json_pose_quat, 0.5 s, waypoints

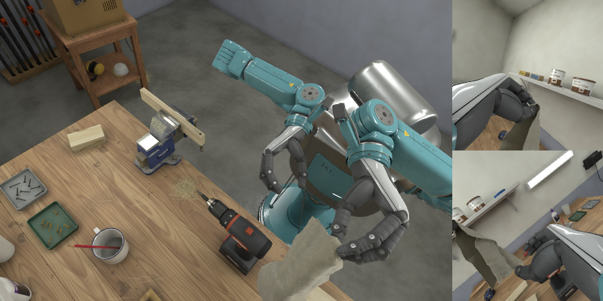R 495 -78 373, 58 77 -26, 77 -62 -13, 36, tips 15 21 124, 21 72 125, 4 72 125. L 618 40 522, 92 -10 -38, -25 -90 -37, 0, tips 15 -41 123, 22 -54 125, 4 -55 124. Camera 819 -32 886, -47 -32 -82, -66 75 8
{"right": {"position": [0.495, -0.078, 0.373], "rotation": [0.309, -0.731, -0.307, -0.526], "gripper": 0.036, "thumb": [0.015, 0.021, 0.124], "index": [0.021, 0.072, 0.125], "middle": [0.004, 0.072, 0.125]}, "left": {"position": [0.618, 0.040, 0.522], "rotation": [0.084, -0.802, 0.213, -0.552], "gripper": 0.000, "thumb": [0.015, -0.041, 0.123], "index": [0.022, -0.054, 0.125], "middle": [0.004, -0.055, 0.124]}}

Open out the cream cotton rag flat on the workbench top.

{"right": {"position": [0.493, -0.068, 0.373], "rotation": [0.301, -0.736, -0.295, -0.530], "gripper": 0.028, "thumb": [0.015, 0.028, 0.123], "index": [0.021, 0.067, 0.124], "middle": [0.004, 0.070, 0.125]}, "left": {"position": [0.615, 0.033, 0.522], "rotation": [0.078, -0.799, 0.253, -0.540], "thumb": [0.016, -0.052, 0.119], "index": [0.021, -0.046, 0.121], "middle": [0.004, -0.053, 0.123]}}
